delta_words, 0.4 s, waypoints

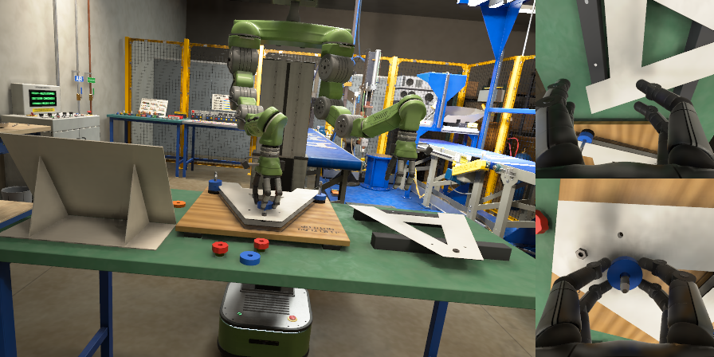R 19 316 1081, 0 100 0, -40 0 91, 37, tips 19 -26 146, 18 27 146, -18 27 146, -18 -27 146. L 470 241 1178, 0 100 0, -5 0 -100, 90, tips 18 23 146, 18 -83 143, -18 -84 142, -18 23 146. Base. Camera 402, 2 21 98, 100 -8 0

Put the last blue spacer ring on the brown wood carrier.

R left 12 up 55 near 1 cw 1 open 34t499484500i500517500m500517500r500484500 L right 0 open 1t500500500i500500500m500500500r500500500 B500500500
